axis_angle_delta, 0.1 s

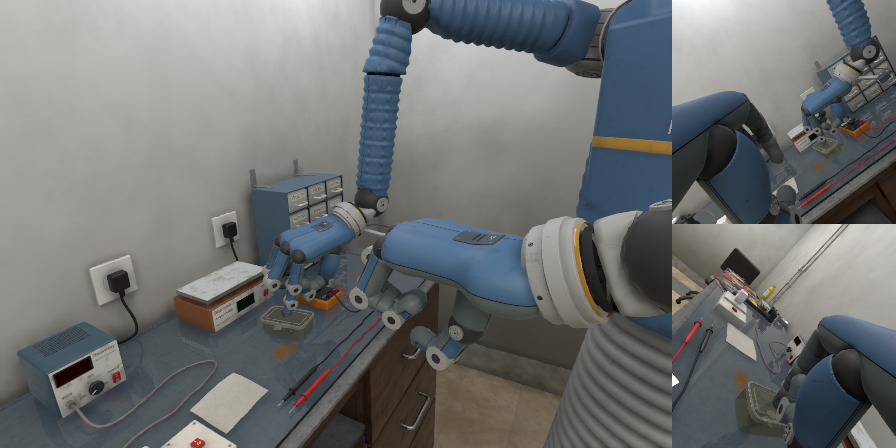R 766 -258 56, 47 5 -88, 76 48 43, 0, tips 37 69 129, 32 76 198, 11 70 120, -18 65 107. L 641 63 183, 29 -42 -86, -49 71 -50, 22, tips 29 -42 177, 31 -109 179, 11 -70 119, -18 -65 106. Camera 797 472 458, -19 -94 -30, -98 21 -5

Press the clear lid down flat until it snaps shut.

right position: -0.1 0.1 -1.0; rotation: -0.58 0.82 -0.06 1.5; thumb: 0.1 0.2 0.0; index: -0.1 0.2 0.1; middle: 0.0 0.0 0.0; ring: 0.0 0.0 0.0
left position: 0.1 0.0 0.0; rotation: 0.54 -0.60 -0.59 0.1; gripper: 2.2; thumb: 0.0 0.0 0.0; index: 0.0 0.0 0.0; middle: 0.0 0.0 0.0; ring: 0.0 0.0 -0.1
